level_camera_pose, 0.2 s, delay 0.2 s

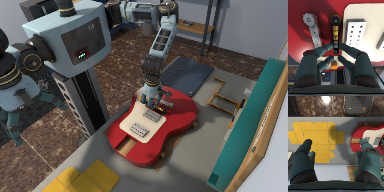R -305 363 297, 0 100 0, 60 0 80, 112, tips 19 -66 131, 19 66 131, -19 66 131, -19 -66 131. L -10 613 567, -7 100 6, -63 1 -77, 14, tips 18 15 131, 19 -15 131, -19 -12 130, -19 12 130. Base. Camera 684, -5 71 71, 100 7 0
R424591324500600500560500580112t500500500i500500500m500500500r500500500 L498653392493600506437501423014t500500500i500500500m500500500r500500500 B500500500

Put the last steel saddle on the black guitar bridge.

L500648394494600506433500426016i500498500m500497501r500504501
